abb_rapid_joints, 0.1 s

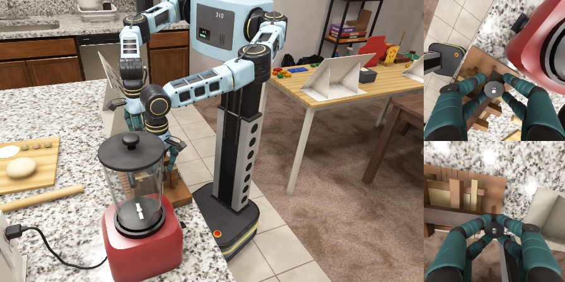R joints 80 -4 -92 52 -97 84 -23, 531 46 159, -1 -1 -100, -19 -98 1, 5, tips 19 -11 131, 19 10 131, -19 12 131, -19 -10 131. L joints 83 30 -94 52 -90 80 33, 611 265 160, 0 0 -100, 98 20 0, 27, tips 19 21 131, 19 -22 131, -19 -22 132, -19 21 131. Torso joints 893. Base. Camera 1023 826 729, -62 -55 -56, -69 73 5
T_ROB_R: MoveAbsJ [80.4,-4.0,-91.8,51.6,-96.7,83.6,-23.0], vmax, fine, tool0;
T_ROB_R: g_MoveTo 5.2;
T_ROB_R: Set_thumb [19.1,-11.1,130.7];
T_ROB_R: Set_index [18.6,10.3,130.9];
T_ROB_R: Set_middle [-18.6,11.6,130.6];
T_ROB_R: Set_ring [-18.6,-10.4,130.8];
T_ROB_L: MoveAbsJ [82.9,30.2,-94.1,52.0,-90.3,80.2,33.4], vmax, fine, tool0;
T_ROB_L: g_MoveTo 26.8;
T_ROB_L: Set_thumb [18.8,21.3,130.8];
T_ROB_L: Set_index [18.6,-21.7,131.2];
T_ROB_L: Set_middle [-18.6,-21.9,131.6];
T_ROB_L: Set_ring [-18.6,21.5,131.1];
Set_torso [893.0];
Set_base [0.0,0.0,0.0];

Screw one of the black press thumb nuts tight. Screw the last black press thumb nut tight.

T_ROB_R: MoveAbsJ [80.4,-4.1,-91.9,51.5,-96.7,83.6,-22.4], vmax, fine, tool0;
T_ROB_R: g_MoveTo 3.7;
T_ROB_R: Set_thumb [18.4,-9.9,129.9];
T_ROB_R: Set_index [18.6,8.7,130.3];
T_ROB_R: Set_middle [-18.6,9.4,130.6];
T_ROB_R: Set_ring [-18.6,-9.3,130.9];
T_ROB_L: MoveAbsJ [82.9,30.8,-93.9,53.2,-90.4,79.8,40.2], vmax, fine, tool0;
T_ROB_L: Set_thumb [18.9,22.1,130.5];
T_ROB_L: Set_index [18.6,-22.2,131.2];
T_ROB_L: Set_middle [-18.6,-21.5,131.5];
T_ROB_L: Set_ring [-18.6,21.6,131.2];
